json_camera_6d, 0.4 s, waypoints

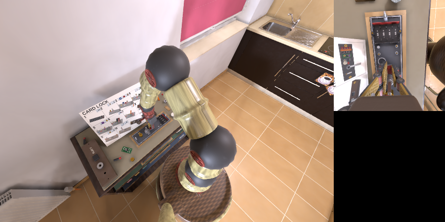R -114 115 939, -1 54 84, 66 64 -40, 13. Base. Camera 901, 0 -54 -84
{"arm": {"position": [-0.114, 0.115, 0.939], "rotation": [0.755, -0.550, 0.357, 0.656, 0.638, -0.404], "gripper": 0.013}, "base": [0.000, 0.000, 0.000]}

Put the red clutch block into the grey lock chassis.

{"arm": {"position": [-0.114, 0.116, 0.940], "rotation": [0.749, -0.556, 0.360, 0.662, 0.633, -0.402], "gripper": 0.028}, "base": [0.000, 0.000, 0.000]}
